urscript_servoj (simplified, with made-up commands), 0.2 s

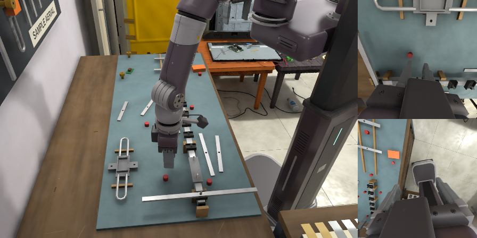R joints -42 30 16 105 0 30 42, 343 68 260, 0 0 -100, 0 -100 0, 94. L joints 105 68 12 77 0 24 -50, -55 623 71, 0 -1 -100, 81 -58 1, 30. Torso joints 832. Base. Camera -537 903 667, 66 -42 -63, -53 -85 2
right: servoj([-0.7309, 0.5157, 0.2732, 1.8301, 0.0023, 0.5227, 0.7288])
right: rq_move(0)
left: servoj([1.8307, 1.1835, 0.2077, 1.3387, -0.0018, 0.4206, -0.8805])
left: rq_move(174)
set_torso([0.832])
set_base([0.000, 0.000, 0.0000])

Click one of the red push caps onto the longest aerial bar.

right: servoj([-0.7301, 0.5153, 0.2736, 1.8309, 0.0019, 0.5222, 0.7285])
left: servoj([1.8498, 1.2796, 0.1632, 1.2163, 0.0137, 0.4888, -0.9921])
set_base([0.000, 0.000, -0.0003])
